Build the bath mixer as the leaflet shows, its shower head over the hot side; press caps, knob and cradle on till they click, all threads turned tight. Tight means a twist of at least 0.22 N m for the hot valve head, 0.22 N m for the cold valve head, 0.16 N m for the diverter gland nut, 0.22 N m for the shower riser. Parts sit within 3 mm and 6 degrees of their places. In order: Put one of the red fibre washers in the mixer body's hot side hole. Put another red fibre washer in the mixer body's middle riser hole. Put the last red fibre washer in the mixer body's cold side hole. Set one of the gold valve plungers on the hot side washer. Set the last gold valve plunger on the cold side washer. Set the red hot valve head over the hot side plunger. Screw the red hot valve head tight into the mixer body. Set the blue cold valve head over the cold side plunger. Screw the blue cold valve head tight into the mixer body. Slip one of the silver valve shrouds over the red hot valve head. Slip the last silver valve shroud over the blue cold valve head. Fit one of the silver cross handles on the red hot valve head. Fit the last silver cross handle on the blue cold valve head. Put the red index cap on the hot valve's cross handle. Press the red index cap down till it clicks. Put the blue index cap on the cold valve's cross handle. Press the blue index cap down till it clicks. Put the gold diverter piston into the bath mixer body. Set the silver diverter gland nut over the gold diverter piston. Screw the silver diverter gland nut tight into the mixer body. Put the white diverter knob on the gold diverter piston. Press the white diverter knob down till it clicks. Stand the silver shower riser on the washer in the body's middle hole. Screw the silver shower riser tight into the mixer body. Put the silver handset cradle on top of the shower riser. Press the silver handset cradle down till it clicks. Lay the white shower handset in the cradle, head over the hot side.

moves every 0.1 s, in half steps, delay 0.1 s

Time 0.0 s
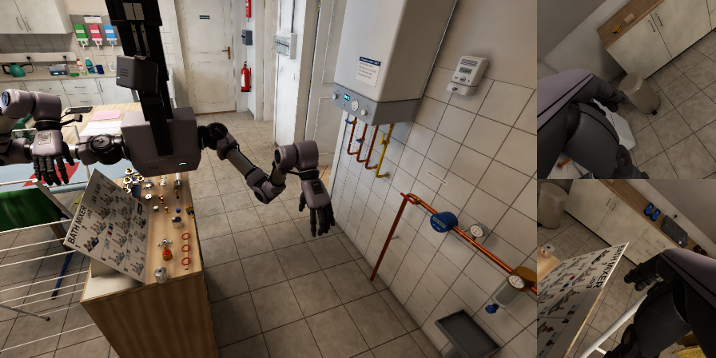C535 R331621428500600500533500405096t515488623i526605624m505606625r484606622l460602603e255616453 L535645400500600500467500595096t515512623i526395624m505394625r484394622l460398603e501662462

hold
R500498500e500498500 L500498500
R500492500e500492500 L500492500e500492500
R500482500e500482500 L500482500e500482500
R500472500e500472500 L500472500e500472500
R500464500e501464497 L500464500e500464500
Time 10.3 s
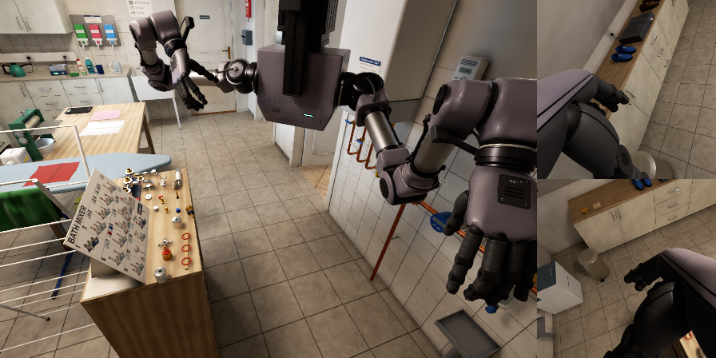C535 R454556445576564510480538410096t515488623i526605624m505606625r484606622l460602603e391566519 L570576310500600500539500592096t515512623i526395624m505394625r484394622l460398603e586593378

R499520436524522424500e514580488
R489528433528526422500e522582499
R474542431533530419500e529586508
R460556431539534418500
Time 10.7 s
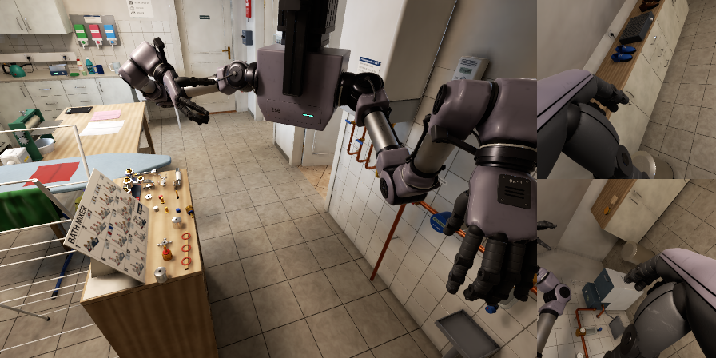C535 R455558432599513503495560420096t515488623i526605624m505606625r484606622l460602603e394583516 L570576310500600500539500592096t515512623i526395624m505394625r484394622l460398603e586593378

R449574434541538420500
R439596442545544417500
R431620453549546419500
R423648466555550418500
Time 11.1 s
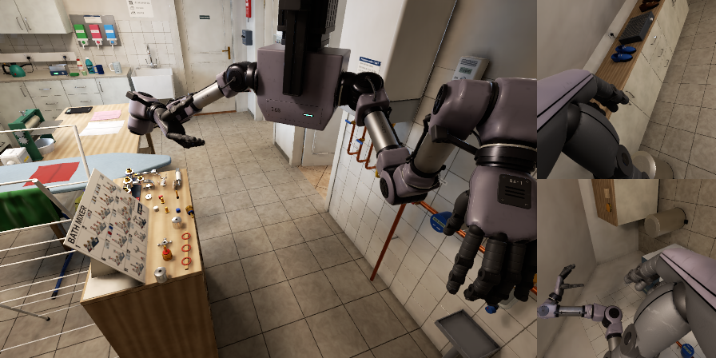C535 R444571417586457472519578440096t515488623i526605624m505606625r484606622l460602603e404602521 L570576310500600500539500592096t515512623i526395624m505394625r484394622l460398603e586593379

R410664476560560407500
R398644478557572397500
R390618479548576392500
R394604492540574392500
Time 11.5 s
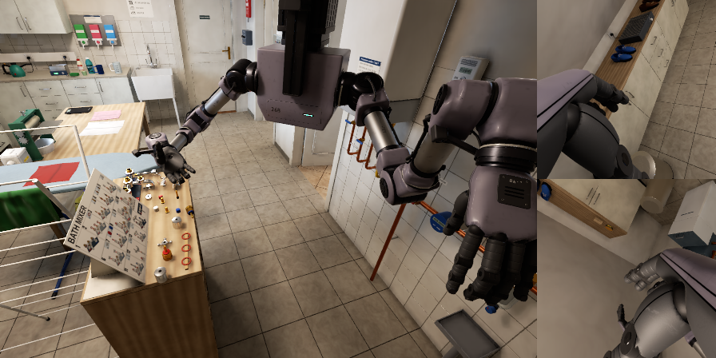C535 R423602409524439424552574457096t515488623i526605624m505606625r484606622l460602603e422616534 L570577310500600500539500592096t515512623i526395624m505394625r484394622l460398603e586593379

R403612511533574388500
R419612527527572387500
R440596531515568391500
R458576530504566396500
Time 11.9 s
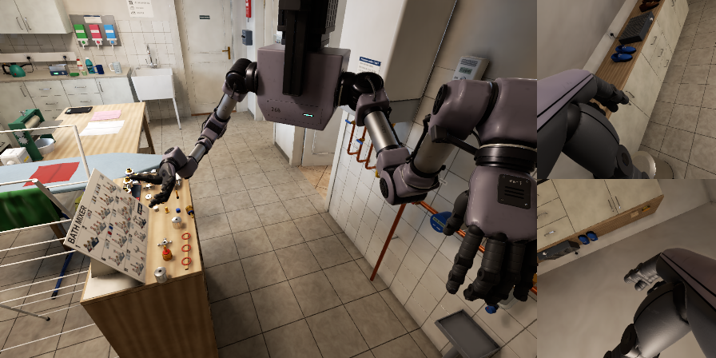C535 R398630411436481425569529434096t515488623i526605624m505606625r484606622l460602603e442628538 L570576310500600500539500592096t515512623i526395624m505394625r484394622l460398603e586593379

R474574534496566396500
R491572538492564400500
R503568540491562408500
R518570540490560413500
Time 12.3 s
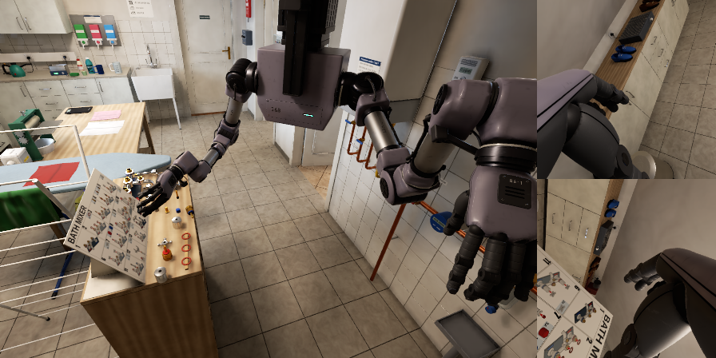C535 R392647419415532457542490410096t515488623i526605624m505606625r484606622l460602603e453633535 L570576310500600500539500592096t515512623i526395624m505394625r484394622l460398603e586593379

R530564538489558419500
R537558537490558425500
R545552534490556431500
R547546530492550441500
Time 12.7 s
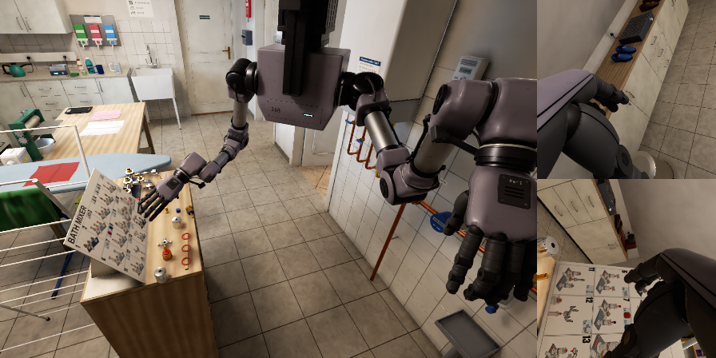C535 R400664430442581488481473406096t515488623i526605624m505606625r484606622l460602603e468638530 L570576310500600500539500592096t515512623i526395624m505394625r484394622l460398603e586593379

R548540528492548445500
R548534524495544450500
R547528520498540458500
R543524516499534464500
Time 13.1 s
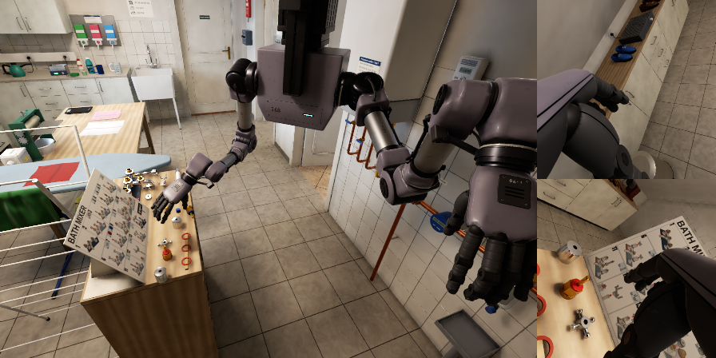C535 R410673435472596497446482418096t515488623i526605624m505606625r484606622l460602603e475639528 L570576310500600500539500592096t515512623i526395624m505394625r484394622l460398603e586593379

R536518515498528470500
R528512512499524476500
R523510509500518482500
R517506504500512488500
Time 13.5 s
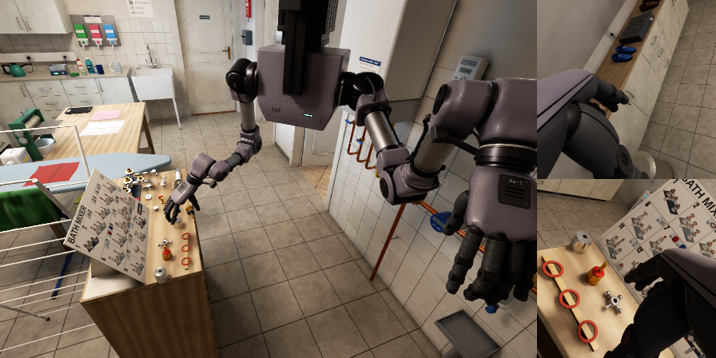C535 R420677439496600500425497434096t515488623i526605624m505606625r484606622l460602603e482640525 L570576310500600500539500592096t515512623i526395624m505394625r484394622l460398603e586593379

R509504505501506494500
hold
R500500500
R500500500500500500500
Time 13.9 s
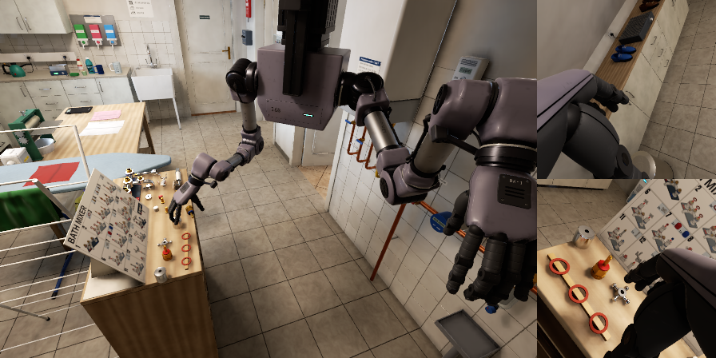C535 R422678439500600500423500437096t515488623i526605624m505606625r484606622l460602603e482640524 L570576310500600500539500592096t515512623i526395624m505394625r484394622l460398603e586593379

hold
R500500500
Rr500498500
Rr502475500l502490504
Rr505445484l508461504
Rr505440458l512439483
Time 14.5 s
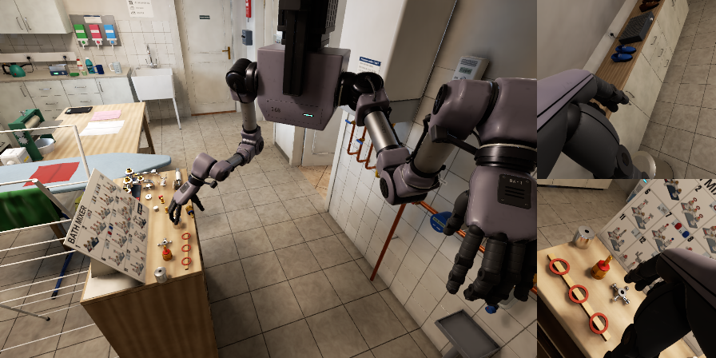C535 R422678439500600500423500437096t515488623i526605624m505606625r484600622l461600604e482640524 L570576310500600500539500592096t515512623i526395624m505394625r484394622l460398603e586593379

Rr502460446l510448455
Rr500488463l505475457
Rr500499483l500497475
Rr500500495l500500493
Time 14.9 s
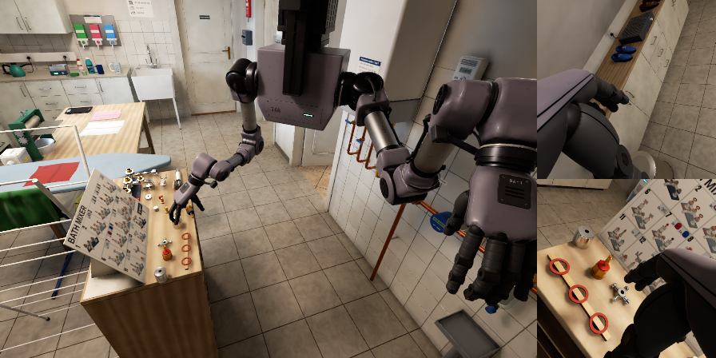C535 R422678439500600500423500437096t515488623i526605624m505606625r489541570l473537566e482640524 L570576310500600500539500592096t515512623i526395624m505394625r484394622l460398603e586593379

R498504500t500502501i500498501m500498500l500500495
R494522497t500505501i499495501m500494500
R489542491t500508501i499492501m500491500
R484562486t500510501i499490500m500490500
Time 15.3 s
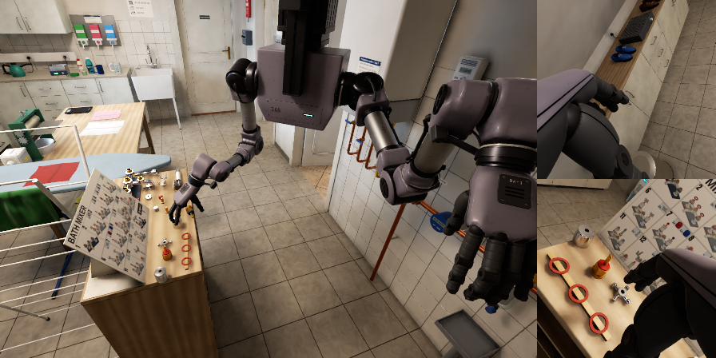C535 R421680439500600500423500437096t515490624i526603625m505604625r489540567l473538560e482640524 L570576310500600500539500592096t515512623i526395624m505394625r484394622l460398603e586593379

R482572484t500511500i499490500m500489500
R484562488t500511500i499490500m500489500
R489540491t500511500i499490500m500489500
R495522495t500506500i499489500m500489500
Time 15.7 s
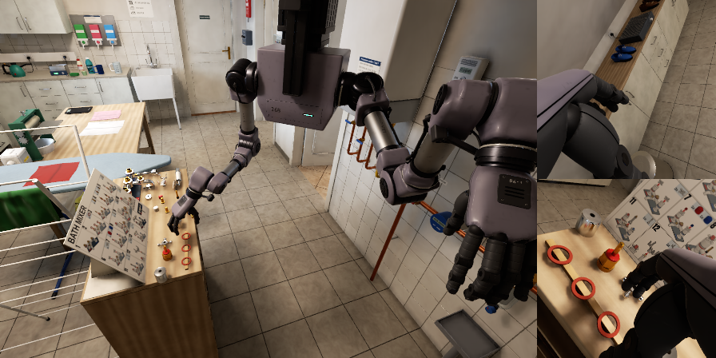C535 R417694436500600500423500437069t515504624i524589626m505589625r489540566l473538560e478641521 L570576310500600500539500592096t515512623i526395624m505394625r484394622l460398603e586593379

Rt500506500i500496500m500495500
R500500500500502498500t500504500i500496500m500495500
Rt500504500m500498500
R500500500500500500500t500505500i500497500m500497500r500500499
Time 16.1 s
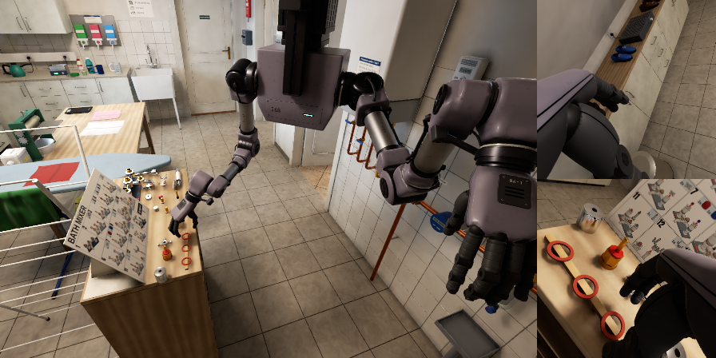C535 R417696436501600500422501437055t515511624i524581626m505581625r489540566l473538560e477641521 L570576310500600500539500592096t515512623i526395624m505394625r484394622l460398603e586593379

R500504500t499500500i500499500m500499500
R494520501t500506499i500496499m500497499
R490534503t499500500i500500499m500501500
R492536501i500501500m500501500r500500501
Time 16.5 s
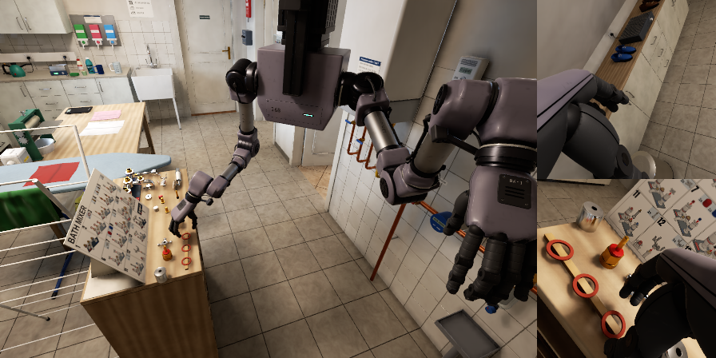C535 R416698436500600500422500437047t515515624i523578625m505578625r489540566l473538560e477641521 L570576310500600500539500592096t515512623i526395624m505394625r484394622l460398603e586593379

R498532500t500498500
R500524500
R500518502
hold
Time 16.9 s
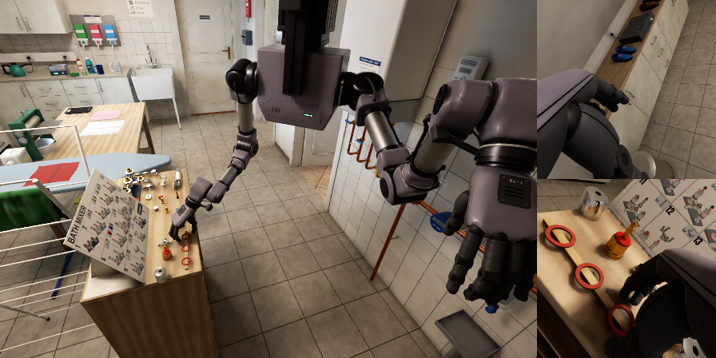C535 R416705436500600500422500437050t515514624i523580625m505580625r489540566l473538560e476641520 L570576310500600500539500592096t515512623i526395624m505394625r484394622l460398603e586593379

R500504500
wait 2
R500500502
R500498502
R500498500
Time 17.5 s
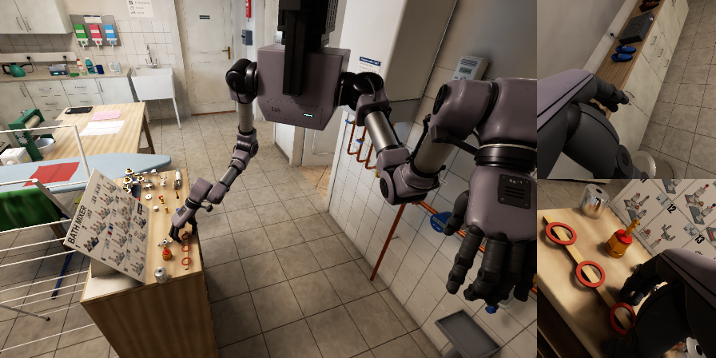C535 R415705436500600500422500437050t515514624i523579625m505579625r489540566l473538560e476641520 L570576310500600500539500592096t515512623i526395624m505394625r484394622l460398603e586593379

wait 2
Rt500504500i500497500m500497500
Rt500505500i500495500m500495500
Rt500505500
Rt500504500i500495500m500495500
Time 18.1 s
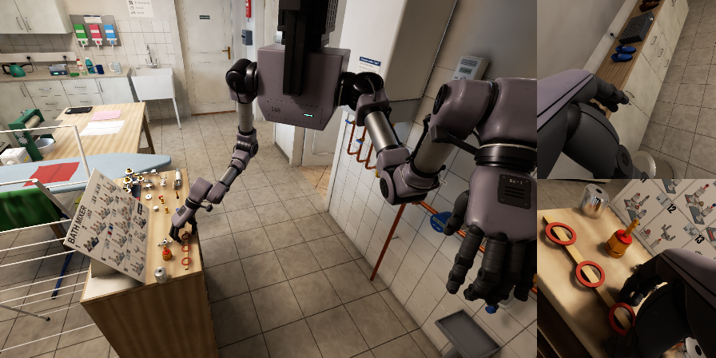C535 R415705436500600500422500437045t515517624i523577625m505577625r489540566l473538560e476641520 L570576310500600500539500592096t515512623i526395624m505394625r484394622l460398603e586593379

Rt500504500i500495500m500495500
Ri500495500m500495500
Rt500503500i500495500m500495500
Rt500503500i500495500m500495500
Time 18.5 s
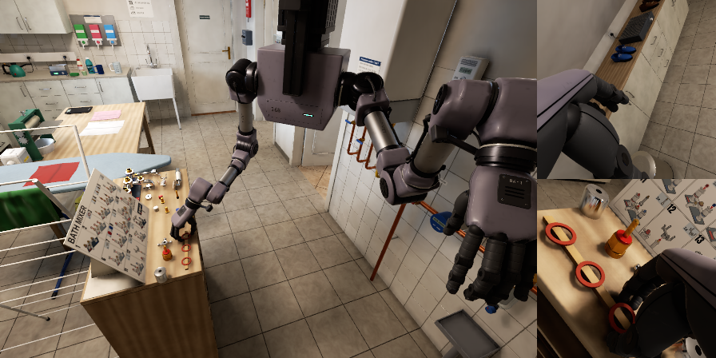C535 R415705436500600500422500437035t515521624i523571625m505571625r489540566l473538560e476641520 L570576310500600500539500592096t515512623i526395624m505394625r484394622l460398603e586593379

Rt500499500i500495500m500501500
Rt500501500i500499500m500499500
Rt500506499i500498499m500498499r500500498l500500499
Rt501508499m500496499r500500497l500500497
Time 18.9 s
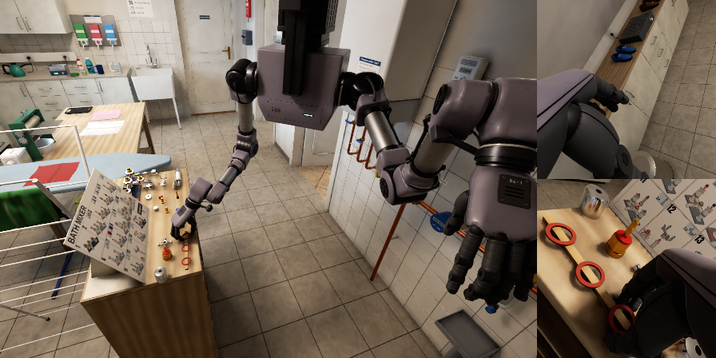C535 R415705436500600500422500437034t515520624i522567626m505570625r489540566l473538560e476641520 L570576310500600500539500592096t515512623i526395624m505394625r484394622l460398603e586593379

R500490500t501507499
R500470502r500500497
R489454512500504500500t500505499r500500497l500500498
R474446530500510500500
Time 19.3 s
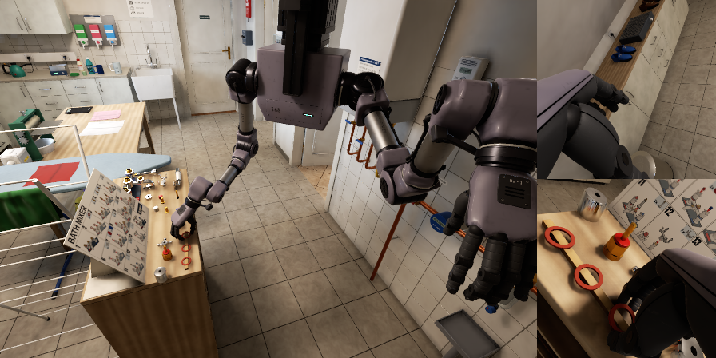C535 R416702436500600500422500437032t515522624i522568625m505569625r489540563l473538557e476641520 L570576310500600500539500592096t515512623i526395624m505394625r484394622l460398603e586593379

R454446551500518500500r500501498l500501498
R441454567500526500500t500506499i500497499r500501498
R431460574500530500500l500501499
R430462576502530500500i500497500r500501498l500501499
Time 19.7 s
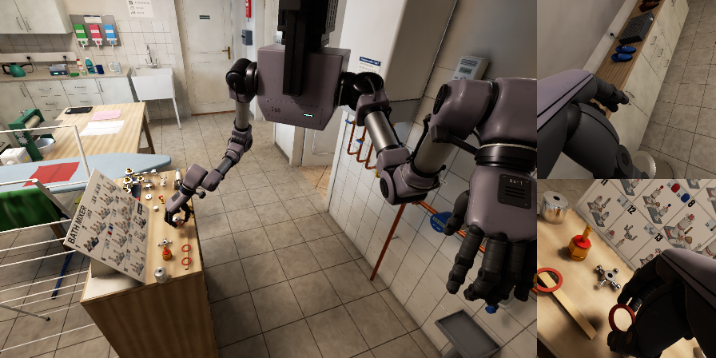C535 R405690447500600499414500450031t515522624i522568625m505569625r488541560l473539554e462635535 L570576310500600500539500592096t515512623i526395624m505394625r484394622l460398603e586593379

R426464575502530502500t501507499m500496499
R421468571500530502500l500500499
R417474568500528500500i500496499l500500499
R410478565500528500500r500500499
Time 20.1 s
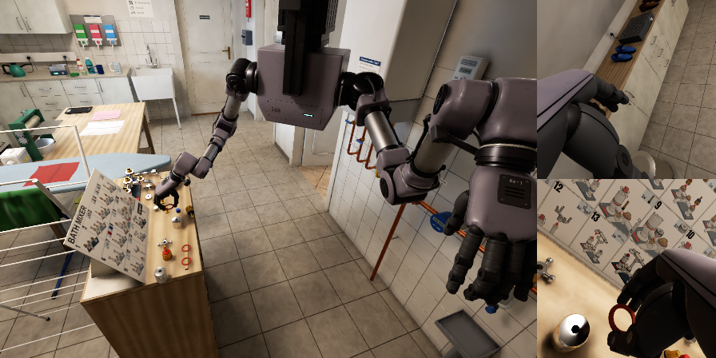C535 R392684461500600500406500467031t515522624i522568626m505569625r488542558l472539554e445624546 L570576310500600500539500592096t515512623i526395624m505394625r484394622l460398603e586593379

R407482559500528500500l500500499
R402488554500526500500
R398490548502526500500
R397494544502524502500
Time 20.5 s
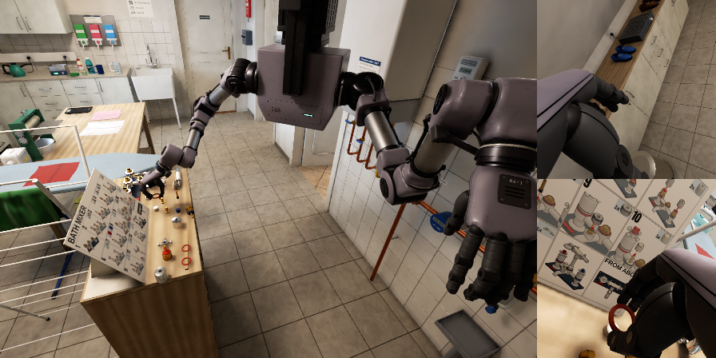C535 R372680474501600499401500486031t515522624i522567625m505568625r488542558l472539552e422603551 L570576310500600500539500592096t515512623i526395624m505394625r484394622l460398603e586593379

R399498540500522502500
R399498542500522500500
R399496540500524500500
R397496540500524502500
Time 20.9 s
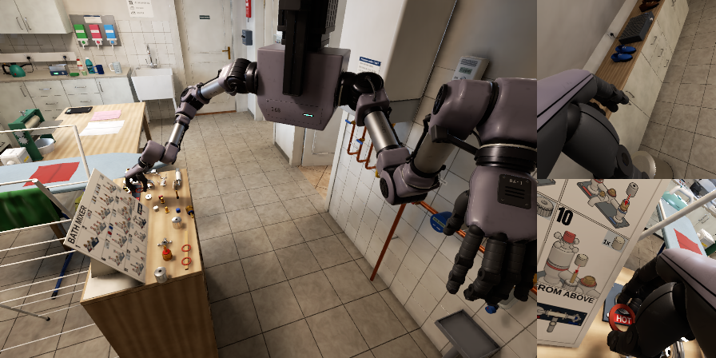C535 R351679483501600500400501503031t515522624i522567625m505568625r488542558l472539552e411593547 L570576310500600500539500592096t515512623i526395624m505394625r484394622l460398603e586593379

R412500536500520502500
R435500527500514502500
R460502518502510500500
R483502506
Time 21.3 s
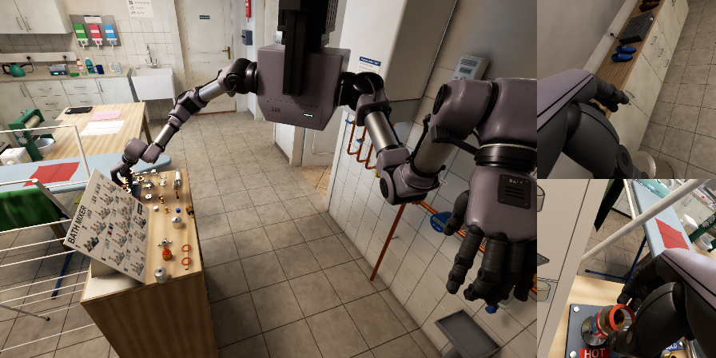C535 R331679491500600499402501518031t515522624i522567625m505568625r488542558l472539552e410598540 L570576310500600500539500592096t515512623i526395624m505394625r484394622l460398603e586593379

hold
hold
R504504497500498502500
R506510497
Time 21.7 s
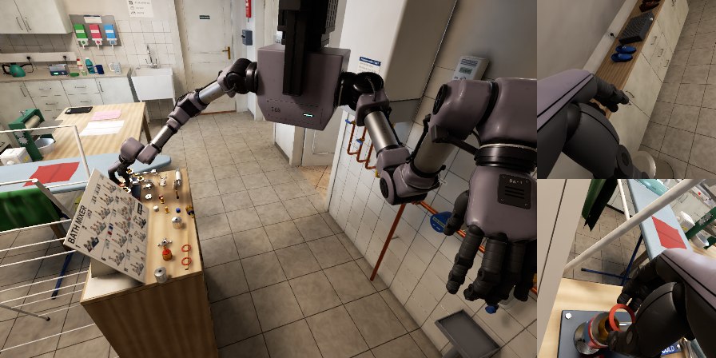C535 R330679491501600500402501519031t515522624i522567625m505568625r488542558l472539552e410599539 L570576310500600500539500592096t515512623i526395624m505394625r484394622l460398603e586593379

R504522497
R500528498
R500532500
R500526500
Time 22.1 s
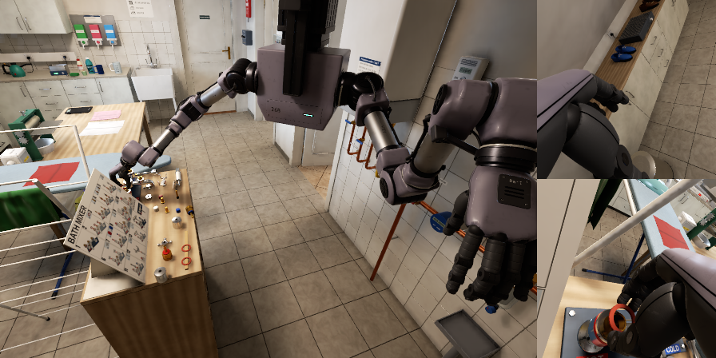C535 R330684491500600500402500519031t515522624i522567625m505568625r488542558l472539552e414606537 L570576310500600500539500592096t515512623i526395624m505394625r484394622l460398603e586593379

R502516500
hold
hold
hold
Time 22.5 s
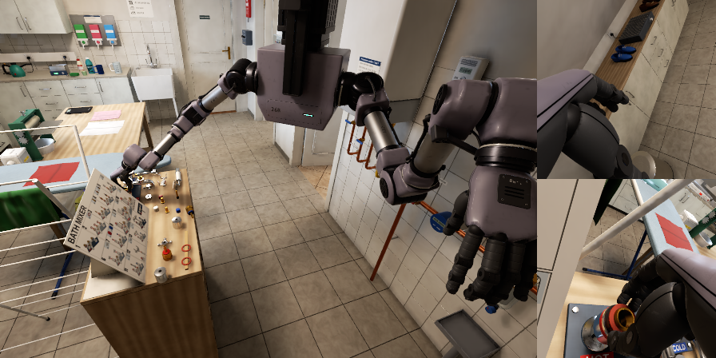C535 R330686491500600500402500519031t515522624i522567625m505569625r488542558l472539552e415608536 L570576310500600500539500592096t515512623i526395624m505394625r484394622l460398603e586593379

R500500500t500504500i500499500m500498500
Rt500499500i500499500m500499500
Ri500501500m500501500
R500498500
Rt500499500i500502500m500502500
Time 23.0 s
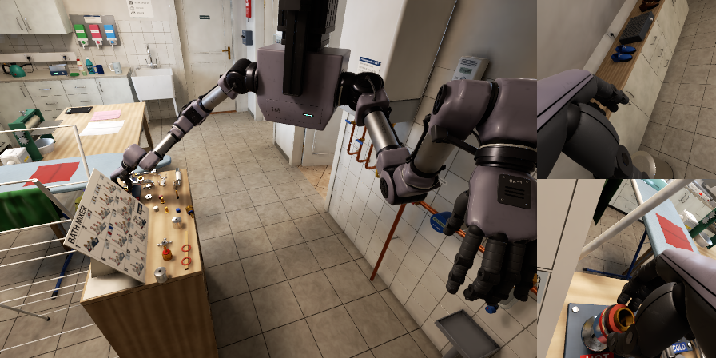C535 R330686491500600500402500519034t515520624i522568625m505570625r488542558l472539552e415608536 L570576310500600500539500592096t515512623i526395624m505394625r484394622l460398603e586593379

R500494500
R500474500t500495500i500505500m500505500
R502452500t500493500i501510500m500509500r500499504l500499503
R514448502502492500500r500499505l500499505
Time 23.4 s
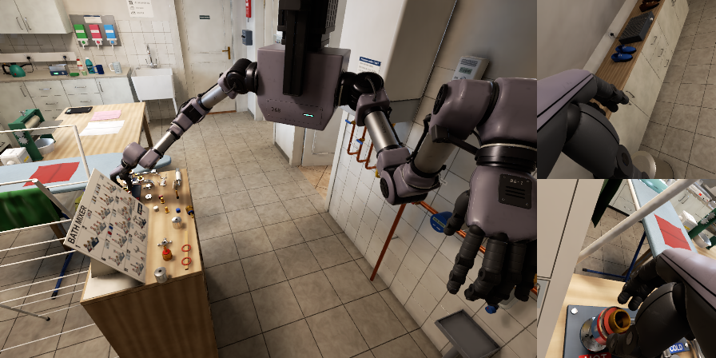C535 R330681491500600500402500519043t515516624i523574625m505575626r488541558l473539553e412602539 L570576310500600500539500592096t515512623i526395624m505394625r484394622l460398603e586593379

R533456502500484500500t500498500r500498506l500499505
R559486500500474500500r500499505l500499504
R584524494500462498500
R604550490499452496500l500500502
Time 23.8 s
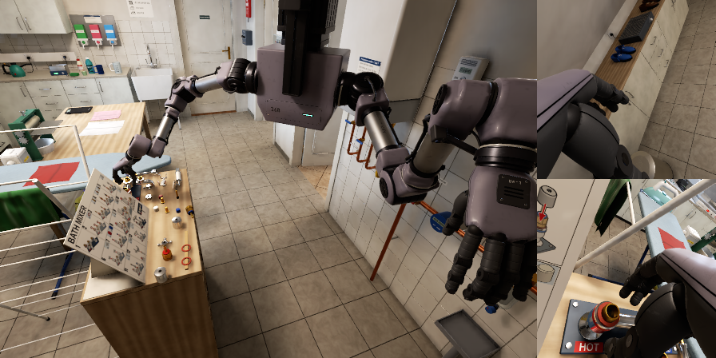C535 R342678491499600501400499500050t515514624i523579625m505579626r489540565l473537558e405581546 L570576310500600500539500592096t515512623i526395624m505394625r484394622l460398603e586593379

R605550484498446498500l500500501
R597542472498442500500
R596536463500438498500
R587530458500436498500
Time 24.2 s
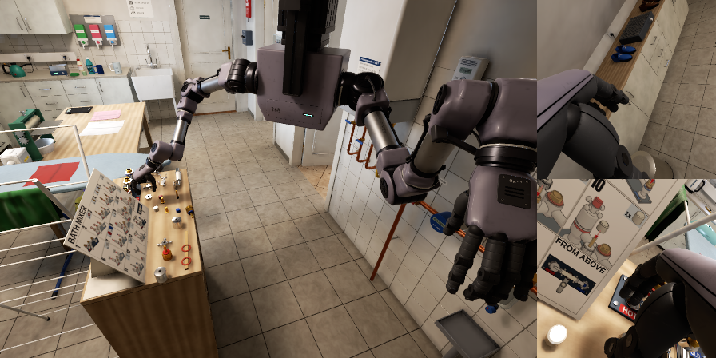C535 R363687486500600500408500461050t515514624i523579625m505579626r489540565l473538559e415589554 L570576310500600500539500592096t515512623i526395624m505394625r484394622l460398603e586593379

R577522455500434500500
R570518454498434500500
R562512451498436498500r500500501
R557508448500436498500
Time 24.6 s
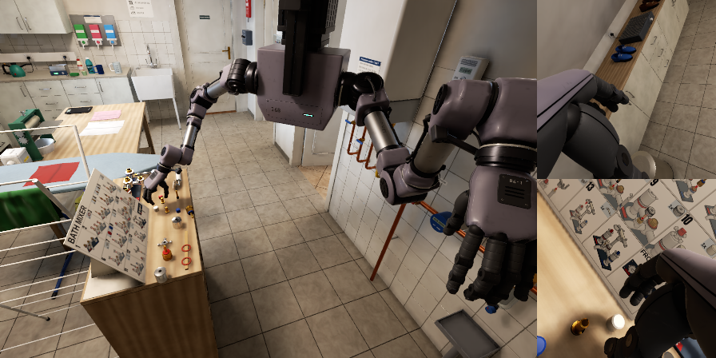C535 R378691476500600500436500423050t515514624i523579625m505579626r489540566l473538559e422597556 L570576310500600500539500592096t515512623i526395624m505394625r484394622l460398603e586593379

R553506446500436500500
R549504447500436500500
R547502447500434500500
R547498443500434500500
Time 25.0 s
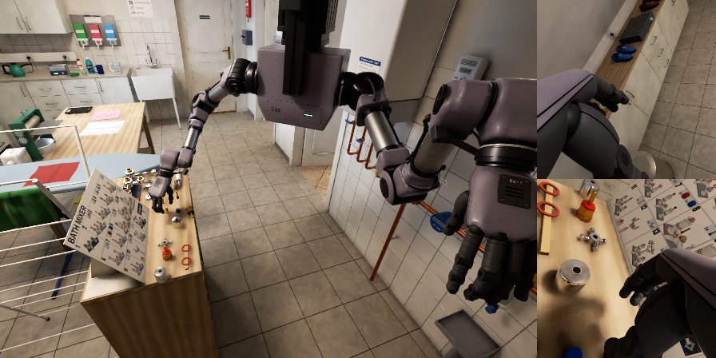C535 R388692466500600500472500404050t515514624i523579625m505579626r489540566l473538559e423601554 L570576310500600500539500592096t515512623i526395624m505394625r484394622l460398603e586593379

R546496441502436500500
R548494437502434498500
R547490433500434498500
R546488427500434498500
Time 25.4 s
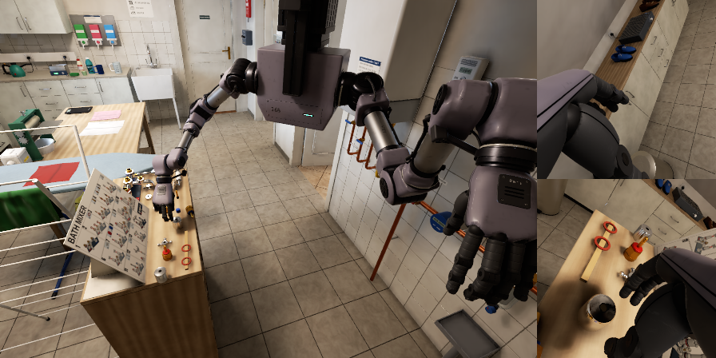C535 R399691451499600500524500403050t515514624i523579625m505580626r489540566l473538559e422610543 L570576310500600500539500592096t515512623i526395624m505394625r484394622l460398603e586593379

R546486423502436500500
R549480415502434500500
R549478413500434500500
R548474409500436500500
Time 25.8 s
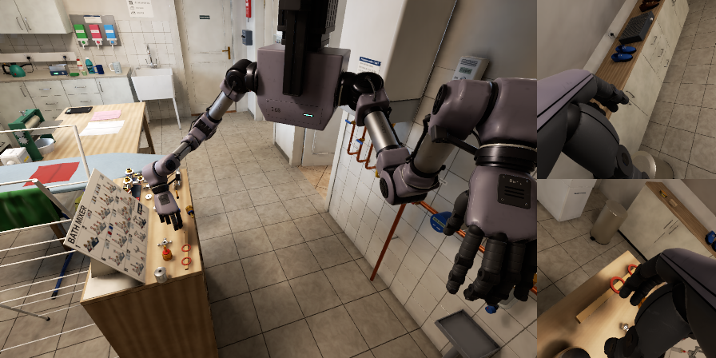C535 R409687435499600499565500424050t515514624i523579625m505580626r489540566l473538559e428626522 L570576310500600500539500592096t515512623i526395624m505394625r484394622l460398603e586593379

R549470404502436500500
R549468404502438500500
R549470402502438500500
R543498415502446500500
